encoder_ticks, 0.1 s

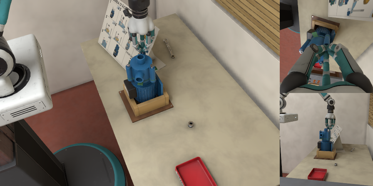R joints -13 31 108 -4 44 55, 549 104 290, -4 -6 -100, 78 -63 1, 7, tips 0 -11 147, 12 -4 147, 7 10 147, -7 9 147, -12 -4 147. Torso joints 808. Base. Camera 305 -639 973, 17 60 -78, 93 -36 -8
1897,2395,3277,2003,2552,2676,7,0,-11,147,12,-4,147,7,10,147,-7,9,147,-12,-4,147,808,0,0,2048

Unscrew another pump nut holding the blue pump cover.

1897,2394,3280,2004,2549,2972,5,0,-10,146,11,-3,146,6,8,147,-6,8,147,-11,-4,146,808,0,0,2048
